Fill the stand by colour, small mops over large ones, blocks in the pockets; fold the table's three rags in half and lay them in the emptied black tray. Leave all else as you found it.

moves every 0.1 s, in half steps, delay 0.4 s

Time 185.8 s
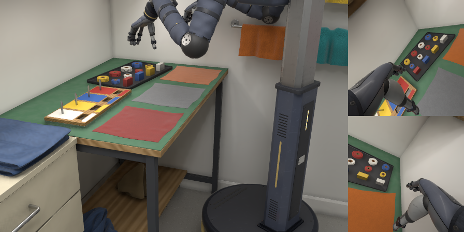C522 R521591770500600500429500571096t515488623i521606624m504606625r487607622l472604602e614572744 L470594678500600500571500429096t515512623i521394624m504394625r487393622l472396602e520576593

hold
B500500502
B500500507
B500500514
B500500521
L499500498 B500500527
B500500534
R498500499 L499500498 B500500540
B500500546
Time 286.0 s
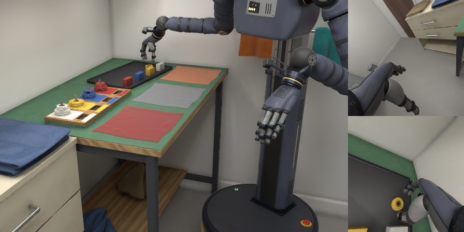C522 R466637780500600500433500574054t515512624i524581625m506582625r490540566l478539559e559584737 L573621516500600500570500572096t515512623i521394624m504394625r487393622l472396602e657603567

hold
hold
Rt500505500i500496500m500496500
Ri500495500m500495500
Rt500505500m500495500
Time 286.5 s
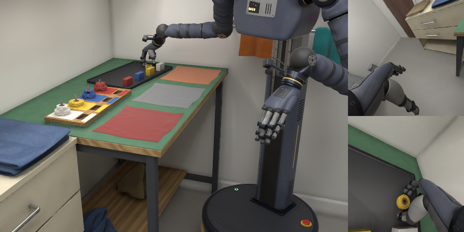C522 R466645780500600500433500574054t515512624i524581625m506582625r490540566l478539559e558587735 L573621516500600500570500572096t515512623i521394624m504394625r487393622l472396602e657603567

Rt500504500i500496500m500495500
Rt500504500i500496500m500495500
Rt500504500i500496500m500495500
Rt500504500i500496500m500495500
Rt500504500i500496500m500495500
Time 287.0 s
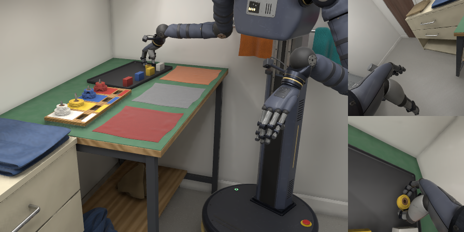C522 R466645780500600500433500574043t515517624i524575625m506576625r490540566l478539559e558587735 L573621516500600500570500572096t515512623i521394624m504394625r487393622l472396602e657603567

Rt500499500i500496500m500499500
Rt500507499i499498500m500497499
Rt501516497i499495499m500494498r500500497l501500498
Rt502523494i499492498m500491497
Rr500500497l501501497
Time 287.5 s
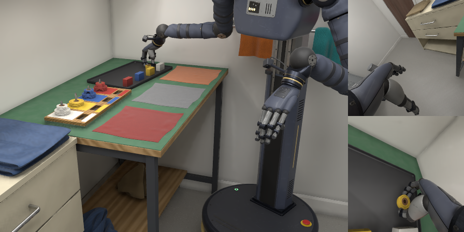C522 R466645780500600500433500574035t515520625i524570625m506570626r490540566l478539559e558587735 L573621516500600500570500572096t515512623i521394624m504394625r487393622l472396602e657603567

Rt501521494i499489497m500488496r500500497
Rt501520495l500500498
Rr500500497l500500498
hold
R500498500t501521495r500501497l500501498
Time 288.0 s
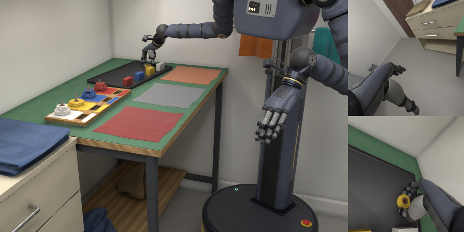C522 R466645780500600500433500574032t516523624i524570625m506570625r490540562l479540556e558587735 L573621516500600500570500572096t515512623i521394624m504394625r487393622l472396602e657603567

R500484500
R501466502i498490498r500501498l500501498
R501446502
R499430498r499501498l500501498
R497418488e508472523
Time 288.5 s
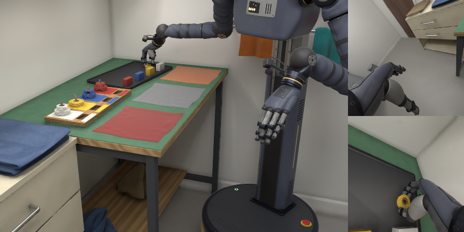C522 R466644780500600500433500574032t515522624i525570625m507569625r490541558l479541553e558587735 L573621516500600500570500572096t515512623i521394624m504394625r487393622l472396602e657603567

R492414477e505470524
R484430459500494500500
R476454438500488500500
R470476421498484501500
R465490412498480501500
